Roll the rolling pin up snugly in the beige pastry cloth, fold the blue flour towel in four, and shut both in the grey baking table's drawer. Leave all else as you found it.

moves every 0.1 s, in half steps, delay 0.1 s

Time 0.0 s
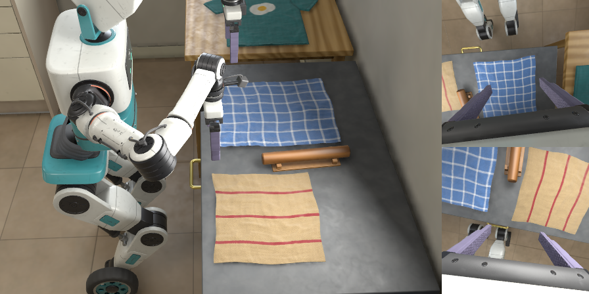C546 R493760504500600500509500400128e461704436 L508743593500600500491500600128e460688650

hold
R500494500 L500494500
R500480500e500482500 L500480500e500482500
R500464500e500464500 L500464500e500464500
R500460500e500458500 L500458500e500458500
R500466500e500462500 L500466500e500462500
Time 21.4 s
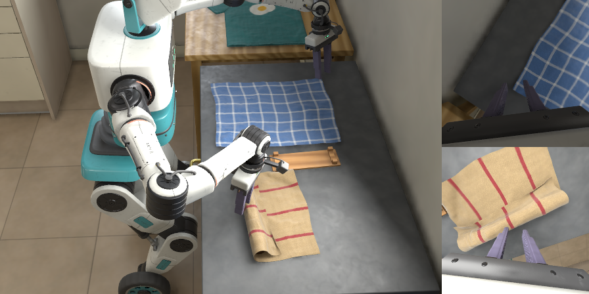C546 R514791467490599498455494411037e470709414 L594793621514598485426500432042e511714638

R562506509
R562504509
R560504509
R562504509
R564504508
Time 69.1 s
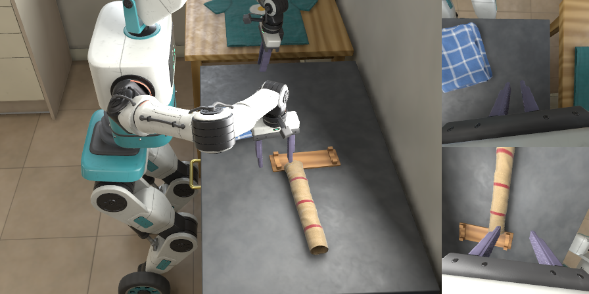C546 R541779496508600502401508486078e495685438 L535776612488599511488488599026e494698660

R581510396
R571510408497500496500
R556508429
R536504456
R515500481
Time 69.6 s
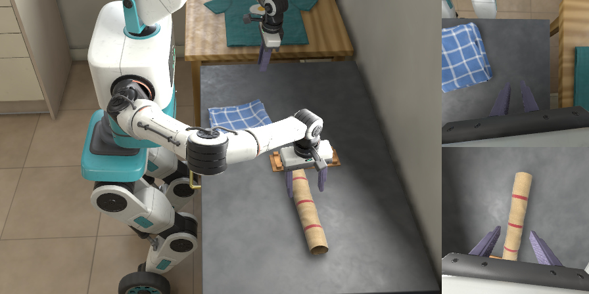C546 R559781472509600502401510486078e492694431 L535776612488599511488488598026e494698660

R502500498500502498500
R500500502
hold
R500512502499500506500
R500536500496500517500
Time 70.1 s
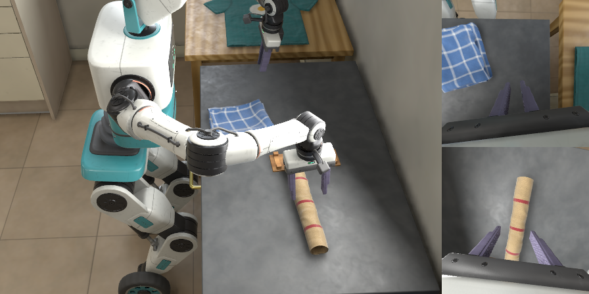C546 R560782470510600501401510487078e492695431 L535776612488599511488488598026e494698660

R500552500497500519500
R500554502
R500552500
R500550500
R500538500
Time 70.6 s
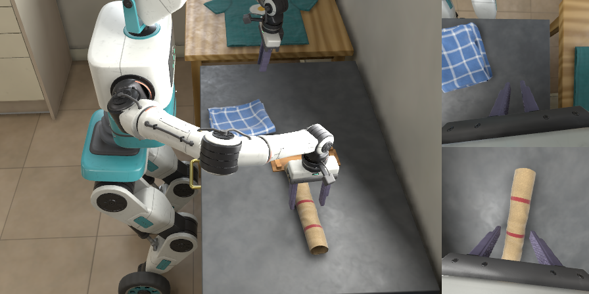C546 R560795471500600500401500487078e499700436 L535776612488599511488488598026e494698660

R500518500
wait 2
R500498500500500500460
R500498500500500500460
R500500500500500500460
hold
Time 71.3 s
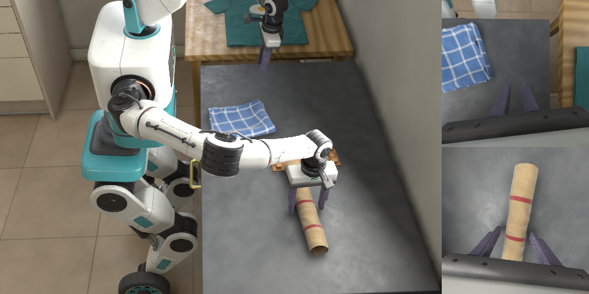C546 R560799471500600500401500487078e500703436 L535776612488599511488488598026e494698660

hold
R500500500500500500460
R500500500500500500490
R500500500500500500490
R500500500500500500490
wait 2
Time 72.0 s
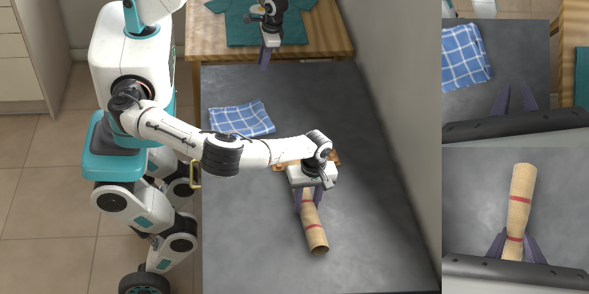C546 R560799471500600500401500487041e500703436 L535776612488599511488488598026e494698660

hold
hold
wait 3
R498472500e493482497 L501504469495482495503
R494444499500498500500e487470492 L502508437492464489500
R485438494502486500500e477470483 L502512411488452486500
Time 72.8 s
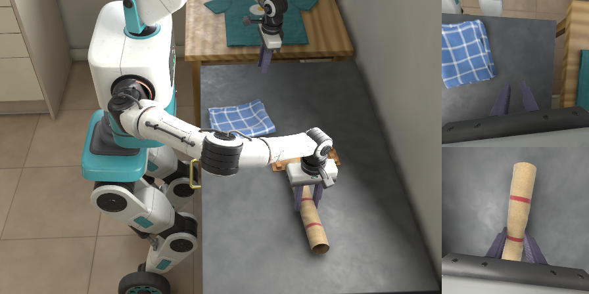C546 R560795471500600500401500486041e499701436 L536777608490599508478490597026e494698660

R476448489500472500500 L504516396485446484500
R467466483500452500500 L506516392485442482503
R460480478500436502500 L507514390483440482500
R456488474500430502500 L507514390483438482500e530496459
R457492472500430500500 L506514392483438480500e533492448
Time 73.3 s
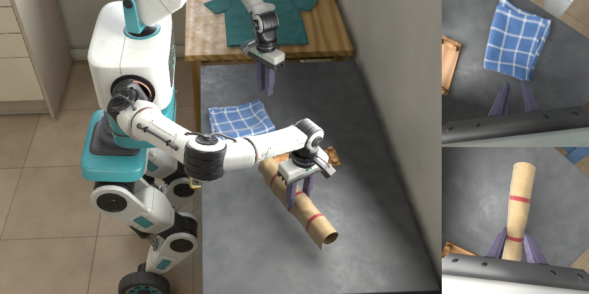C546 R551785466500600500415500448041e491697429 L537781579505600493432509573029e501699652

R455492472500428502500 L506514394483440480500e535494438
R453492473500428502500 L508514396483440482500
R456492474500428500500 L508514396483440482500
R456492474498430500500 L507512400485442482500
R458492476498434502500 L505510416487450484500
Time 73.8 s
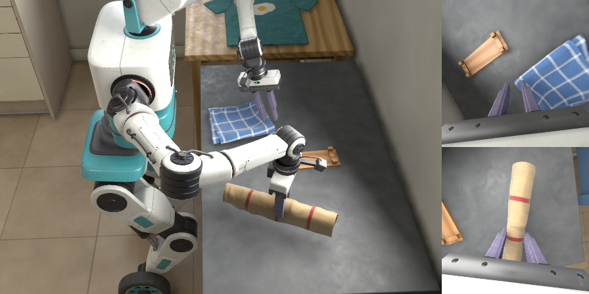C546 R539783459501600500467501406041e478699419 L539785550528595488407530522029e511698632

R464492479500442502500 L505508439488462488500
R480494487500464500500 L503504467493478493500
L500500490
hold
hold
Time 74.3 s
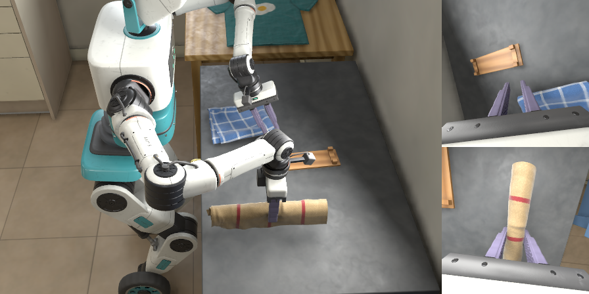C546 R533782455501600500501500400041e470702415 L540786539537592491407537498029e516701616

hold
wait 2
B498500500
B491500500
R498498500 B481500500
L498498500 B469500500
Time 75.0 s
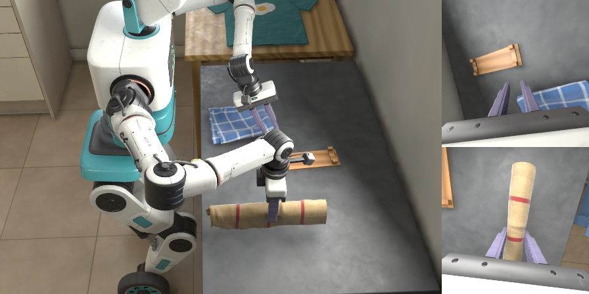C546 R532782455500600500501500400041e469702415 L539786539537592491407537498029e514701617

B458500499
B450500499
B444500500
B439500500
B436500499
